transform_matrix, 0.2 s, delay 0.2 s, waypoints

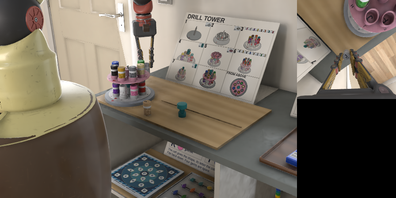R 708 302 86, 1 0 -100, -81 59 -1, 25. Base. Camera -297 -745 550, 64 66 -40, 71 -71 -5
matrix: -0.589 -0.808 0.006 0.708 -0.808 0.589 -0.003 0.302 -0.001 -0.007 -1.000 0.086; gripper: 0.025
base: 0.000 0.000 0.000

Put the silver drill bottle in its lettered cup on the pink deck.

matrix: -0.593 -0.805 -0.001 0.647 -0.805 0.593 -0.004 0.282 0.004 -0.001 -1.000 0.164; gripper: 0.015
base: 0.000 0.001 0.000
